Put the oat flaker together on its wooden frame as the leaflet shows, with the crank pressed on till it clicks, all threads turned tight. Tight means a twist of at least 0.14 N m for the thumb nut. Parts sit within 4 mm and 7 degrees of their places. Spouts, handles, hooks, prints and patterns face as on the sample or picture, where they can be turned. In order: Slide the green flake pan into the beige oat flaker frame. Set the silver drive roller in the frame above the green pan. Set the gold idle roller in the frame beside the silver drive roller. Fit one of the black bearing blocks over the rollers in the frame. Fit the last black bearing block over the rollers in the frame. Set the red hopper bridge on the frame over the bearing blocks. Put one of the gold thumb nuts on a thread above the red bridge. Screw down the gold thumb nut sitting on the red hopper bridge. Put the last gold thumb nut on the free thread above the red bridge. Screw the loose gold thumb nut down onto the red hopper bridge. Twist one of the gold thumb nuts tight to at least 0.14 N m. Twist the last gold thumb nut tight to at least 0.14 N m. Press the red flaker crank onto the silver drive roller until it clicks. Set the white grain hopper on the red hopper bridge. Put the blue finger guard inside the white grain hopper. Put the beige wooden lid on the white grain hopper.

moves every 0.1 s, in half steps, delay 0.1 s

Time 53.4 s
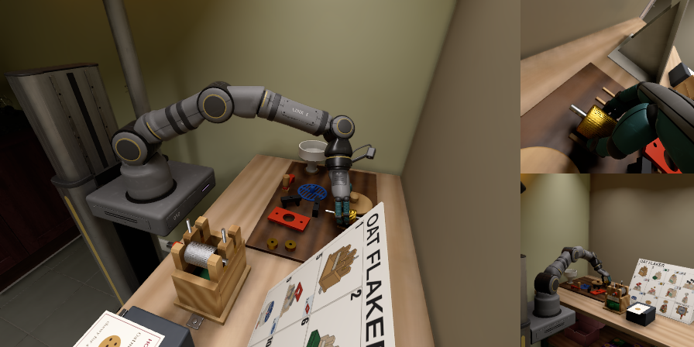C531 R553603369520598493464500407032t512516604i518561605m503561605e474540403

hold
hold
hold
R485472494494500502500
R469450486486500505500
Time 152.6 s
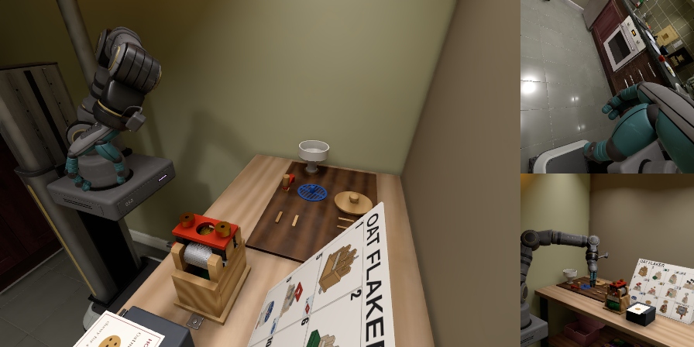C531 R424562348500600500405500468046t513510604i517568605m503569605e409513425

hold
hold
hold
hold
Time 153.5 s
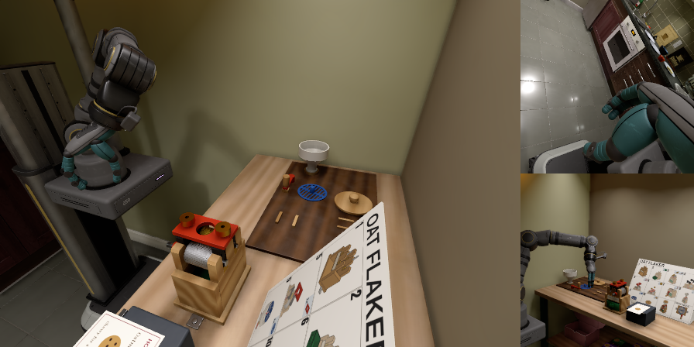C531 R423562349500600500406500466046t513510604i517568605m503569605e406513427

R569518550500450500500
R581520559500440500500
R591522566500434500500
R597524569500430500500
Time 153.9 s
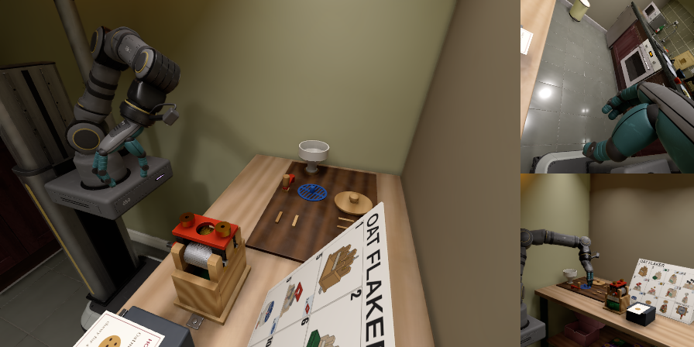C531 R432565356500600500416500446046t513510604i517568605m503569605e402511432

R601524571502428499500
R599526572502428499500
R602526573502430499500
R602526573500430500500
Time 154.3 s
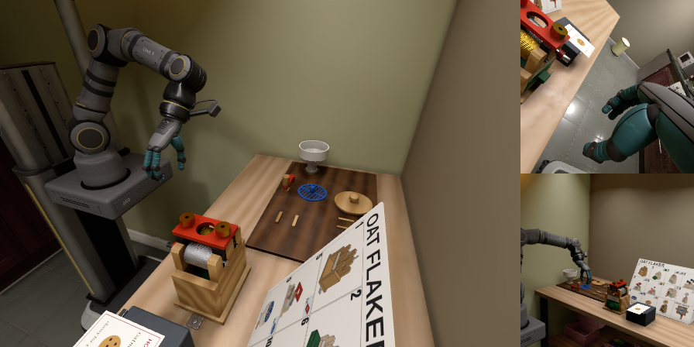C531 R452570370500600500451500413046t513510604i517568605m503569605e398510437

R603526574500430500500
R603526574500428497500
R603528574502428499500
R602528573502428499500
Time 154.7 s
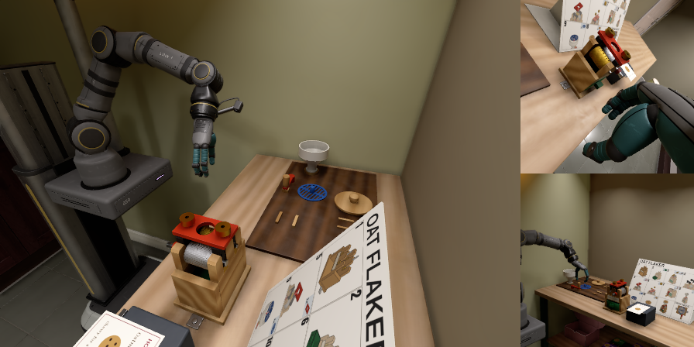C531 R468574381499600500486500401046t513510604i517568605m503569605e399511440

R602530573502430499500
R602530573502430499500
R604532572500430497500
R604532572500430497500
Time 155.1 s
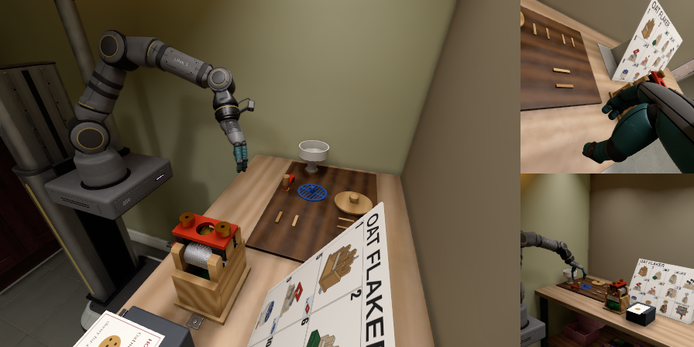C531 R488580397499600500535500406046t513510604i517568605m503569605e403514441

R604534572500428497500
R601536571502428499500
R598540568502430499500
R592540563502434499500
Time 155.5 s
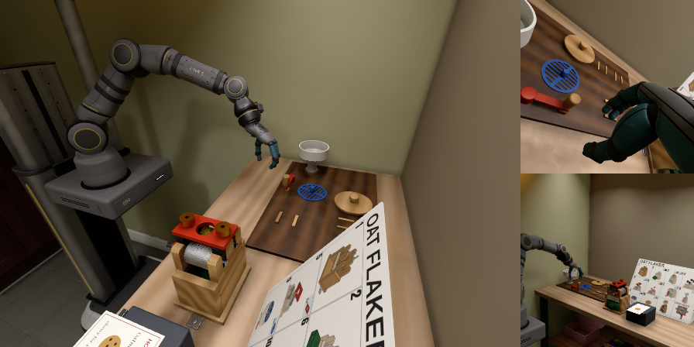C531 R504585408500600500567500426046t513510604i517568605m503569605e411519440

R583540555502442499500
R566540543502458499500
R549540530502474499500
R531536517
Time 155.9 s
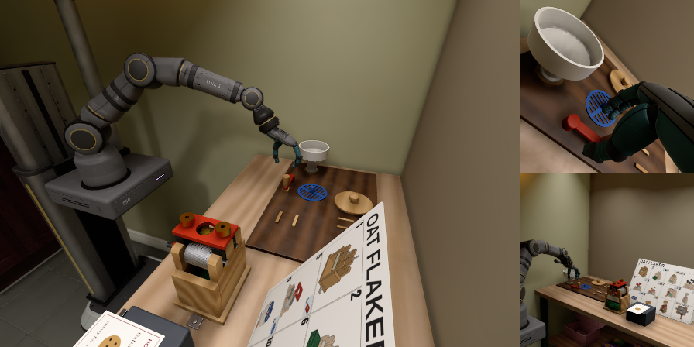C531 R521593421499600500591500460046t513510604i517568605m503569605e420527435

R516530508
R506518501
R502508499
hold
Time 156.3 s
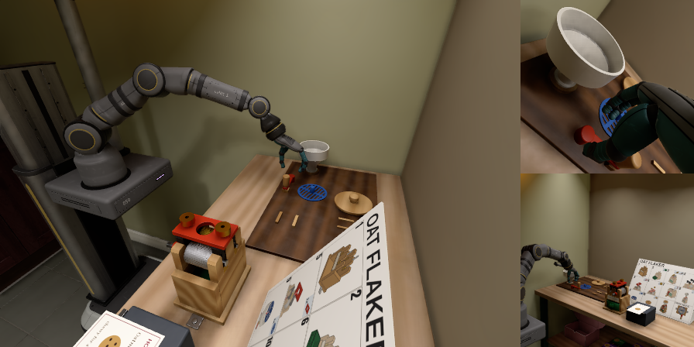C531 R525599424500600500593500464046t513510604i517568605m503569605e424532434

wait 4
R498498497
hold
hold
hold
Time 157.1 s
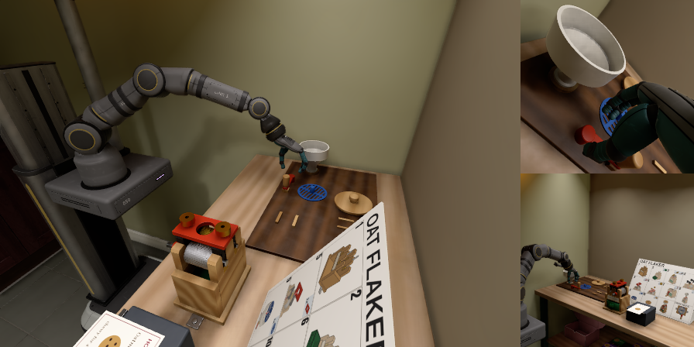C531 R525599423500600500593500464046t513510604i517568605m503569605e424532434

R499512498t500504500i500497500m500498500
R499526498t500506500i500495500m500495500
R499538498i500495500
R499538498t500505500i500495500m500495500
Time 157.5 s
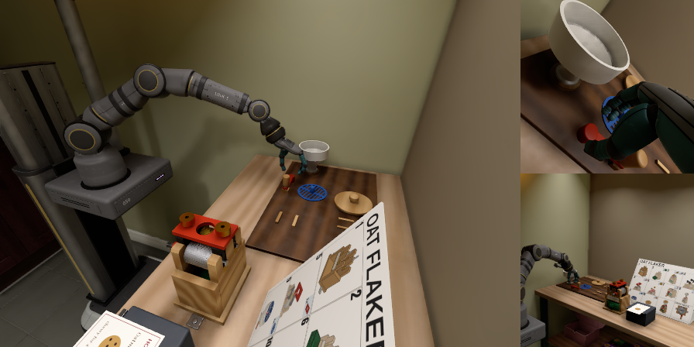C531 R525602423500600500593500464039t513514604i517565605m503565605e424533434

R499532498t500504500i500496500m500496500
R497522500t500504500i500496500m500496500
R499512498t500504500i500496500m500496500
Rt500504500i500496500m500496500
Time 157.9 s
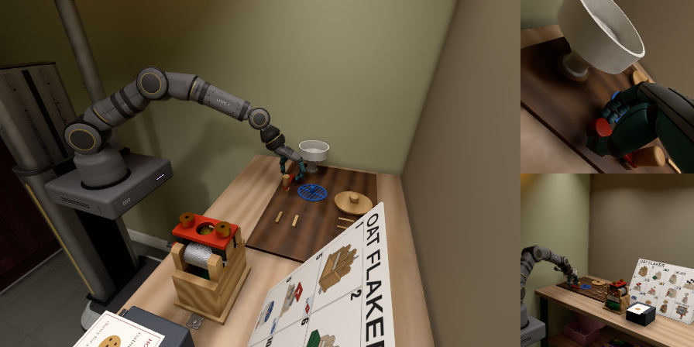C531 R525607423500600500593500464029t513518604i517560605m503560605e425535435

R499500498t500504500i500496500m500496500
R499500498t499504500i500496500m500496500
Rt499504500i500496500m500496500
Rt500502500i500498500m500496500
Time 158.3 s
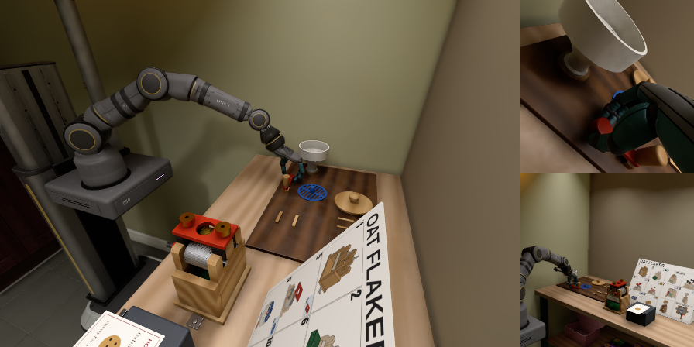C531 R525608423500600500593500464020t513522605i517555605m503555605e425535435

Rt500499500i500501500m500496500
R499498498t500505499i500497500m500499500
R499490498t501515496i500492498m500498499
R499480498t502518495i500489497m500497498
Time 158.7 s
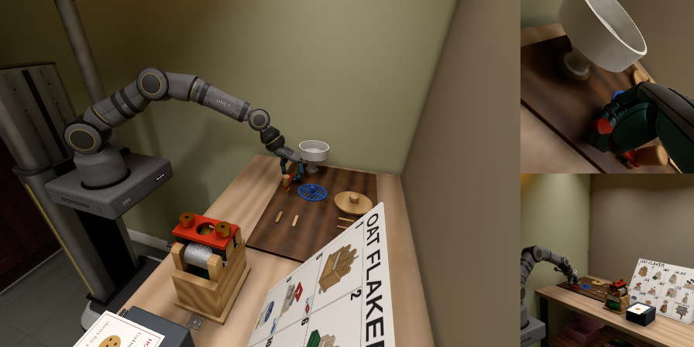C531 R525608423500600500593500464019t513522605i517555605m503553605e425535435

R499468498m500495498
R499460498t501516495i499489496m500493497
R500468497i499488496
R500482497
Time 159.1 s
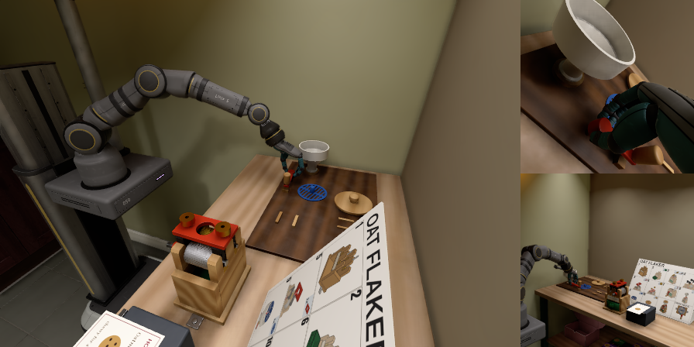C531 R525603423500600500593500464016t513525604i518553605m503554605e424533435

Rt502518494i500488496m501493497
Rt502520493i500487496m501492497
R499498498t503522492i499486495
R498494497502502499500
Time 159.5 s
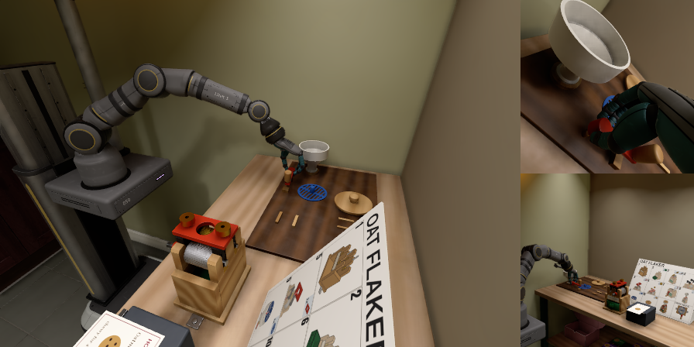C531 R525601423500600500593500464015t512525604i518553605m503554605e424533434

R491476489505508496500
R480456475511518491500
R464442454519532485500
R447440432525544480500
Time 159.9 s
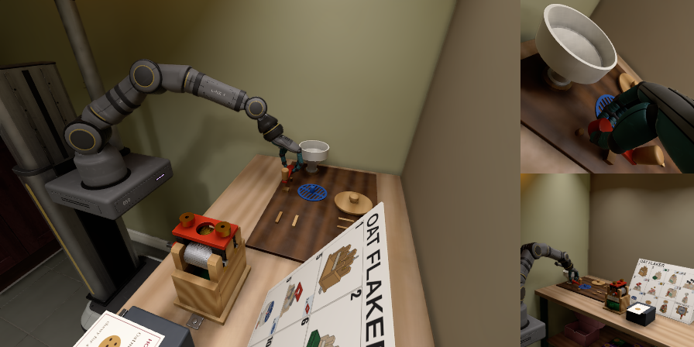C531 R523597421503600504591499458015t513525604i517553605m503553605e422530434

R431444414530552474500
R420450403533556467500
R410460397533556464500
R406468395531554461500
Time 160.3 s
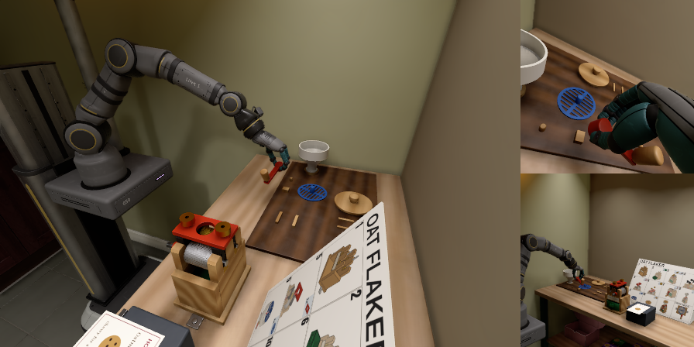C531 R512587407524595518573495432015t513525604i517553605m503553605e411517432

R402474394529552460500
R401480395527552456500
R398486394526552455500
R396492396524550453500
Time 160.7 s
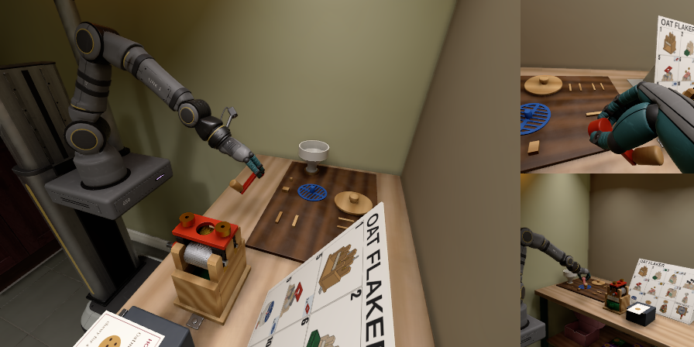C531 R496582389554581522546494411015t513525604i517553605m503553605e397508429

R394498392520550451500
R395502391518550451500
R395506391515552451500
R394510392512552447500
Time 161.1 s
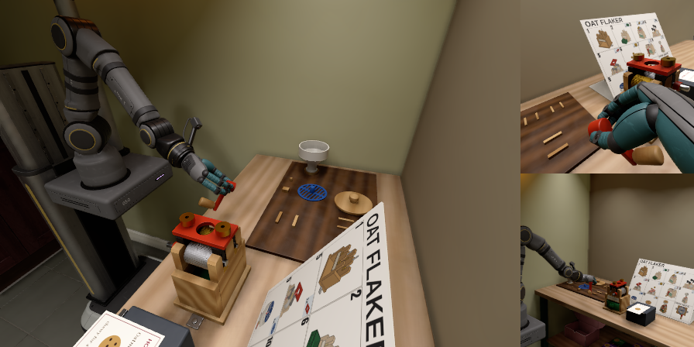C531 R480581372578562512519496402015t513525604i517553605m503553605e388504424

R393516391508552448500
R395520391505552448500
R404522395502550453500
R417524403500546457500
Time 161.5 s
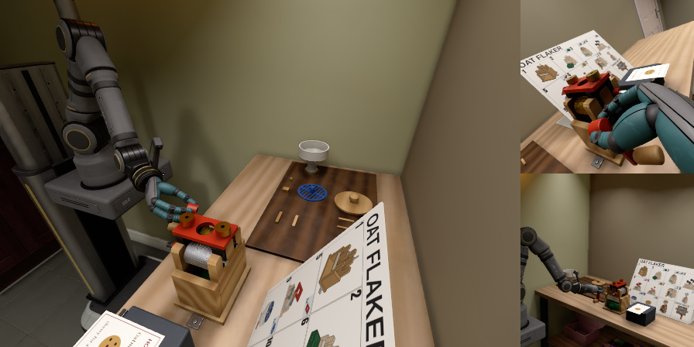C531 R460582350594530485483503401015t513525604i517553605m503553605e392506420

R441520417497536467500
R465514431496526478500t502522492m500491496
R492506451
R508502468499506496500
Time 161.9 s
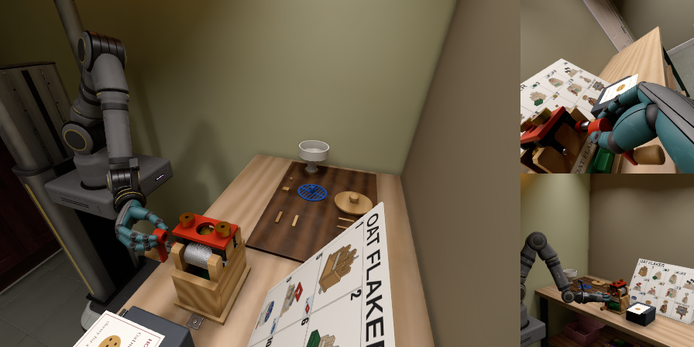C531 R450585335593512465464506407015t512525604i517553605m503553605e405513415

R513500485
hold
R503500498
hold
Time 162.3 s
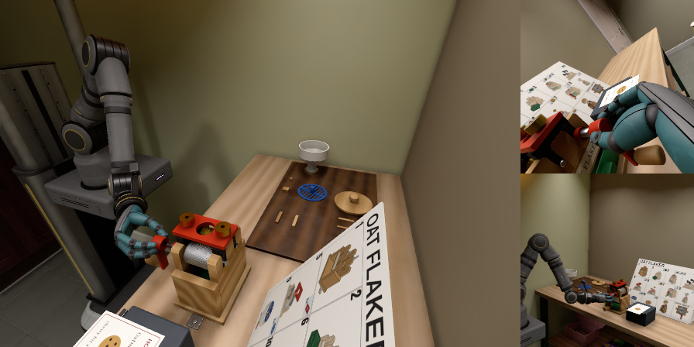C531 R451585332592511464463507407015t512525604i517553605m503553605e407515413

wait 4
R501500502
hold
hold
hold
R502500499499500498500
R502500499496500495500
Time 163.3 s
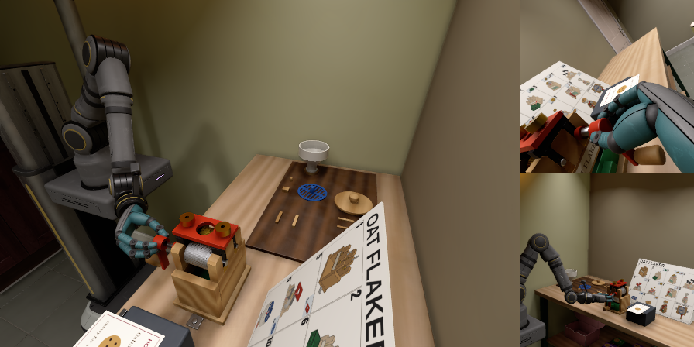C531 R451585332592511463463507407015t512525604i517553605m503553605e408515413

R503500500496500495500
R503500500496500495500
R506498498
R509500495
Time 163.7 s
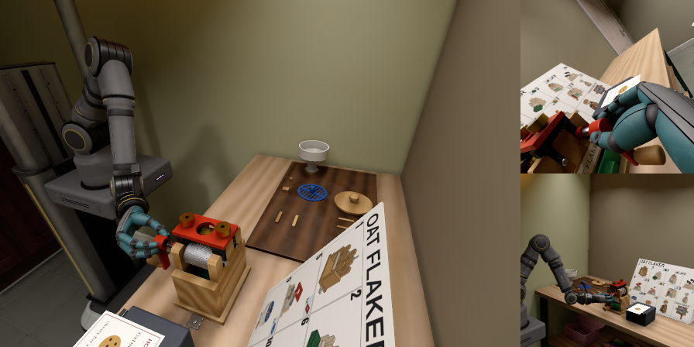C531 R452585332593508463463506407015t512525604i517553605m503553605e409516413

R511500494
R512500496
R514500495
R518500494
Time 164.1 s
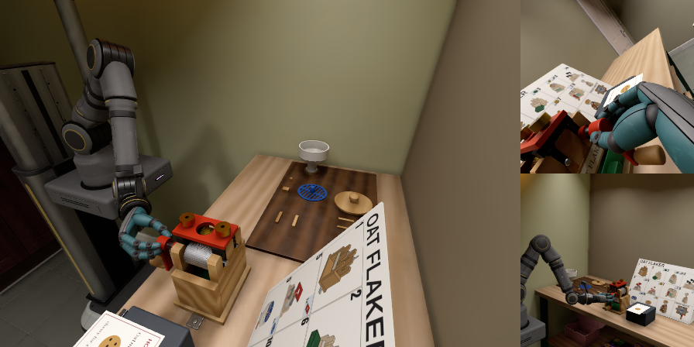C531 R453585331593507463463506407015t512525604i517553605m503553605e410517413

R519500492
R518500491
R517500492
R514500495
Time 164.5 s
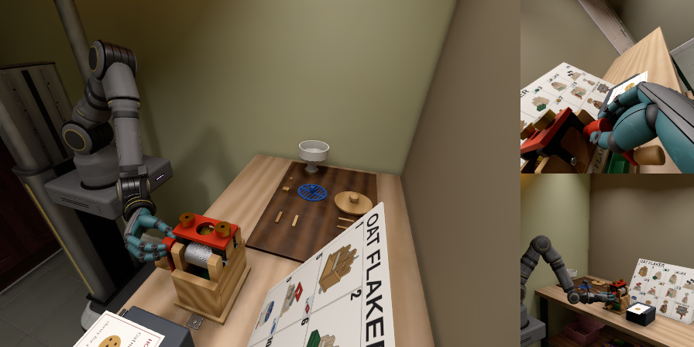C531 R457585330593507463463505407015t512525604i517553605m503553605e411518413

hold
hold
hold
R508500497t503529487i500481492m501489495
R509500495t503530486i500480491m501488494
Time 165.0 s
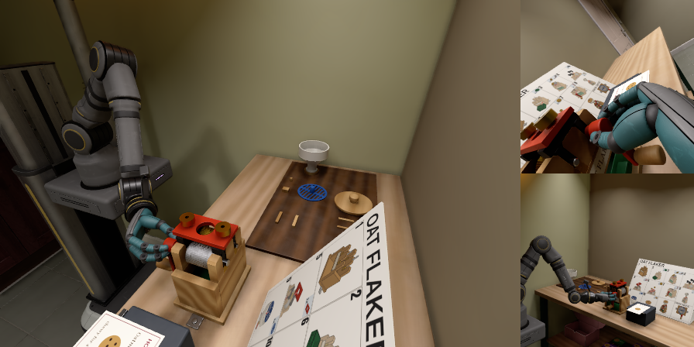C531 R457585330593507463463506407015t512525604i517552605m503553605e411518413

R512500496
R516500495t503530486i496482492
R518502494i493489495m502486494
R519502492
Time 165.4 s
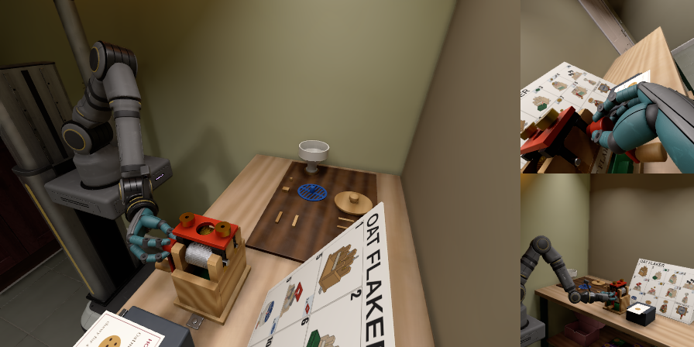C531 R458585330593507463463505407010t512527604i523546603m502554605e411518413

R521504491t505529486i495487494m501488496
R523508490
hold
R521512491
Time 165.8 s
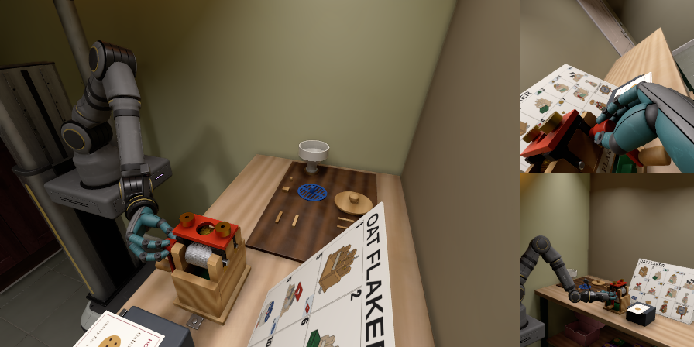C531 R458584330593506463462505408011t508527603i517547603m501555605e412518413

R516514495
R510514497
R503514500
R497514502
R492514503
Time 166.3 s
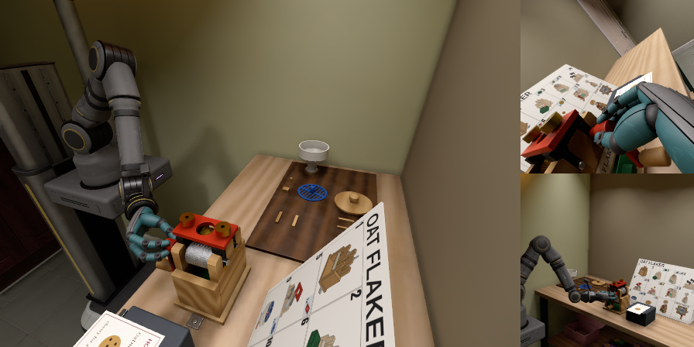C531 R458584330593506463463505407011t508528603i517547604m501556605e411518413

R490512503i500485493
R490512503t507529486i500482492m503484494
hold
hold
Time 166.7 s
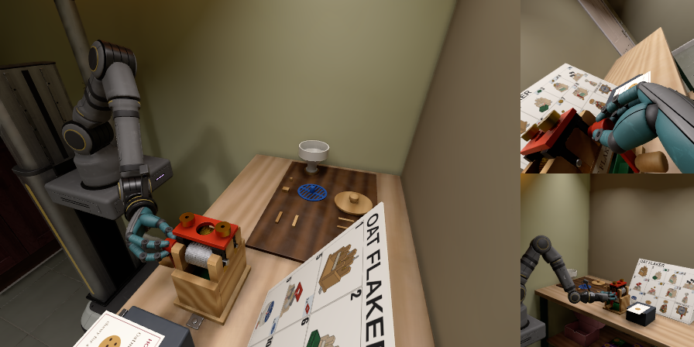C531 R457584330593506463463505407011t512529603i518549605m501555606e411518413

hold
hold
Rt502527487i500481491
R500508500t500514495i500491496m502493497
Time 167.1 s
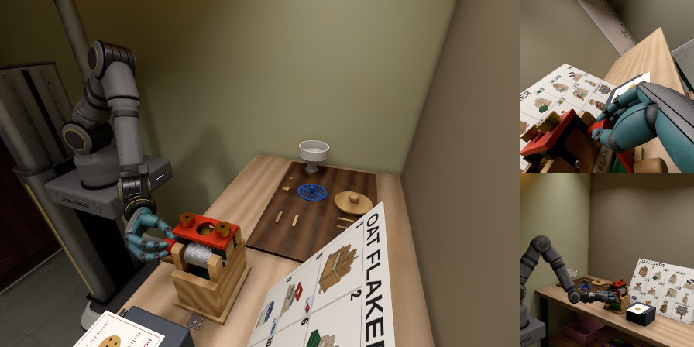C531 R457584330593506463463505407011t513529603i517550605m501555606e411518413

R502510499t500499500i501500500m501500500
Ri501501500m500501500
R503506498t500499499i499501500m500502500
R502506499i499502500m500503500
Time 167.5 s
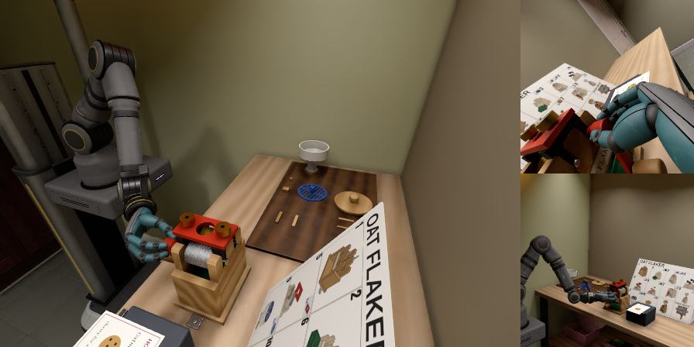C531 R457585330593506463463505407015t514526604i518552605m501556606e411518413

Rt499498500i499503500m500504500
R500506500t498491500i499511500m501508499
Rt498487501i499514500m502506499
Ri500513500m502503500
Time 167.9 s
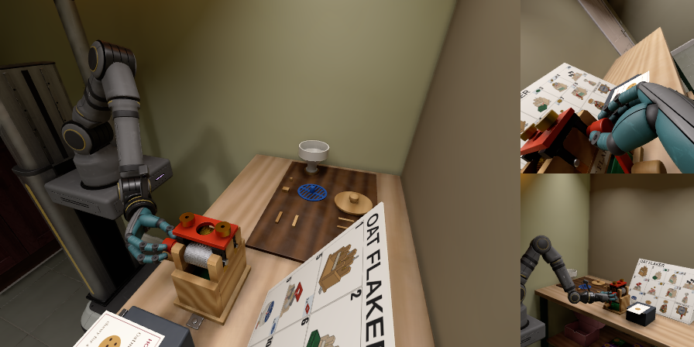C531 R457585330593507463463505407023t514523604i517556605m501561606e411518413

Rt500496501i501503500m502500500
Ri501498500
R496498501t501498500i501500500m500503500
R479498509t500492500i500507500m500509500
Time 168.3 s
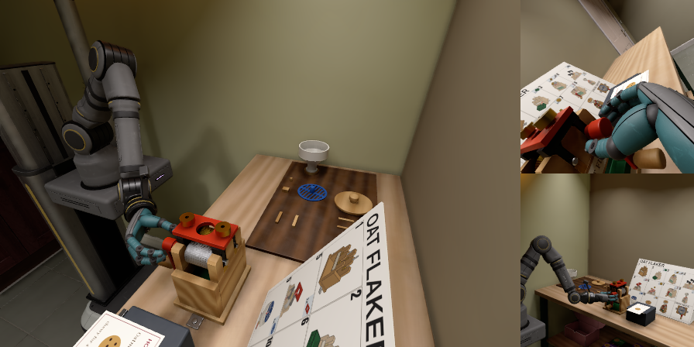C531 R457585330593507463463505407038t512514605i518565605m503564606e411518412

R461494518t500487500i500513500m500514500
R454480528501492504500t500484500i500516500m500516500
R461464538500480510500t500483499i500514500m500517500
R480452556498464520500t500482496i500517496m500517497
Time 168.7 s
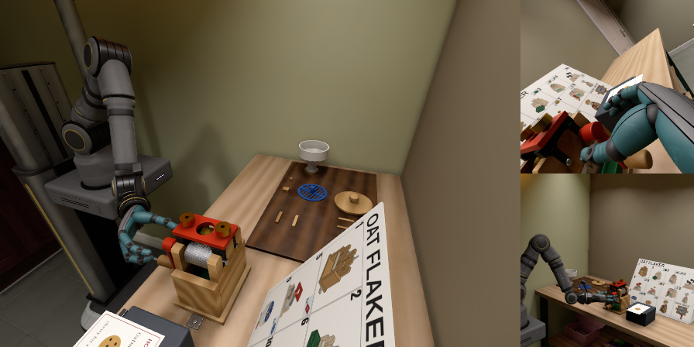C531 R452584333593508464464505407063t512502605i518578606m503578606e407515413

R500450576494452528500t500483493i500517492m500517493
R520452591490444536500t500483491i499514491m500514491
R531458602485442539500t498485489i500517488m500513491
R541462608483442543500t500490492i500512490m500512492
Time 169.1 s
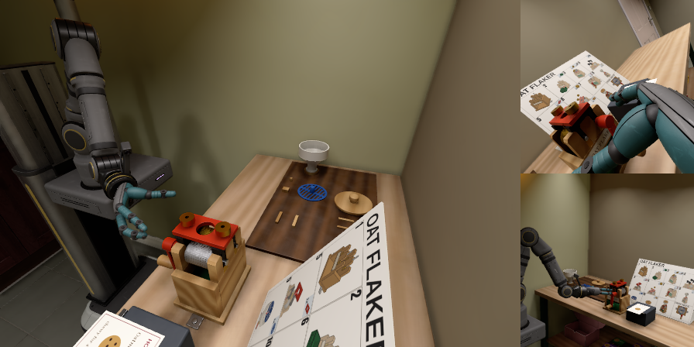C531 R450577343597519484483500401081t513483600i518595602m503596601e388505416

R544466613480444543500t501494494m500508494
R548470614477446546500i500503497
R552474619473448546500
R556478621471450548500
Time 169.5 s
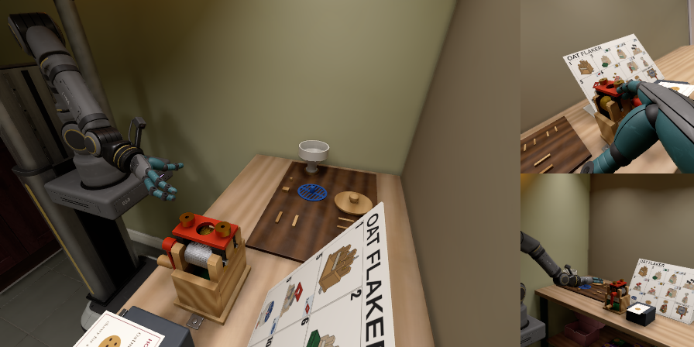C531 R457572363590543513519491402081t513470590i518609591m503610592e365502420

R557480623470450546500
R557484626470450546500
R558486627469452545500
R559490631467452543500
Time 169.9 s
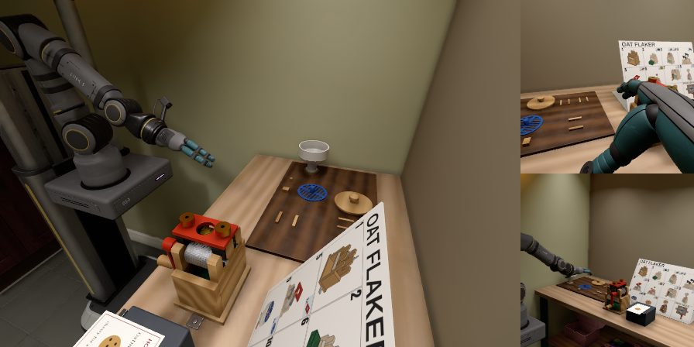C531 R467568388563572528555484418081t513469590i518610590m503610591e358503421

R561494635466452541500
R563498636464450538500
R562502639464450535500
R563508643464448535500
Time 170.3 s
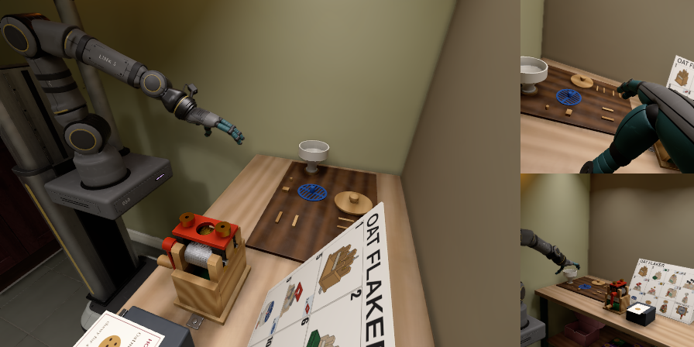C531 R475568409538589526577486437081t513469590i518610590m503610591e365502420

R562512645465448533500
R559518639468448527500
R554522628472450522500
R544526603479460516500
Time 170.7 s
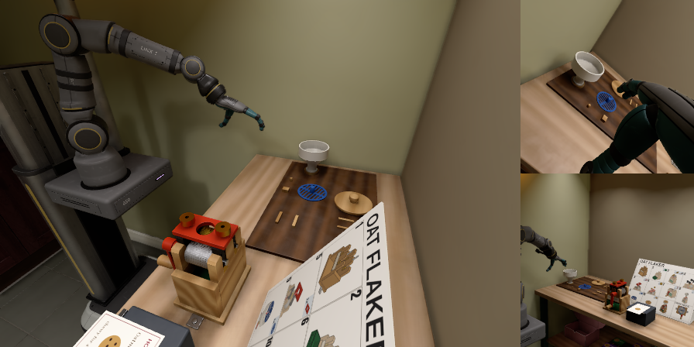C531 R486570436509599510596494471081t513469590i518610590m503610591e382503428

R533526578486472508500
R522526548492486503500
R512524529
R507518512500498500500
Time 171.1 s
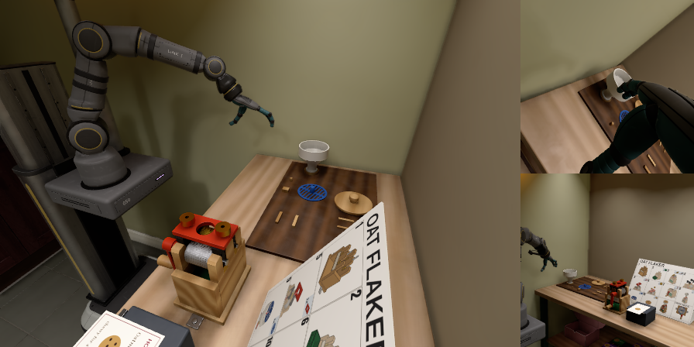C531 R493575452500600500600500491081t513469590i518610590m503610591e392507435

hold
hold
hold
hold
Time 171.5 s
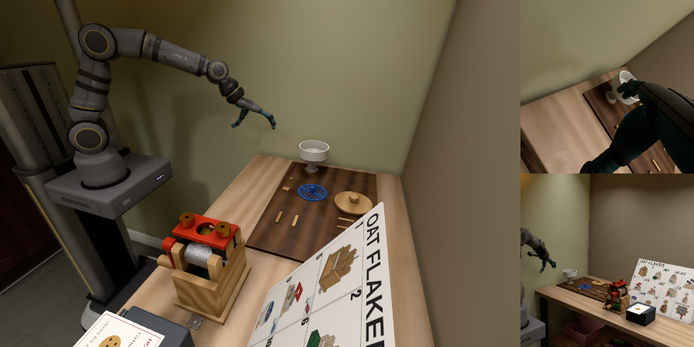C531 R494577454500600500600500492081t513469590i518610590m503610591e394507437

hold
R499498496
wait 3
B501500500
B508500500
